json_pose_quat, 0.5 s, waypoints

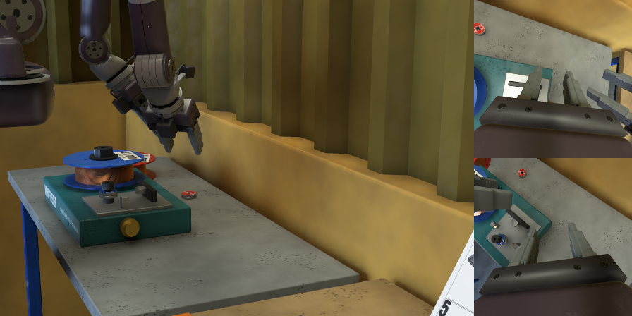R 419 -31 217, 42 49 -76, 75 -66 -1, 54. L 412 91 233, 60 -17 -79, 0 -98 20, 40. Base. Camera -93 -1454 527, 40 89 -22, 91 -41 0
{"right": {"position": [0.419, -0.031, 0.217], "rotation": [0.144, -0.856, -0.387, -0.311], "gripper": 0.054}, "left": {"position": [0.412, 0.091, 0.233], "rotation": [0.098, 0.945, 0.031, 0.312], "gripper": 0.040}, "base": [0.000, 0.000, 0.000]}

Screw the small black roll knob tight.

{"done": true}
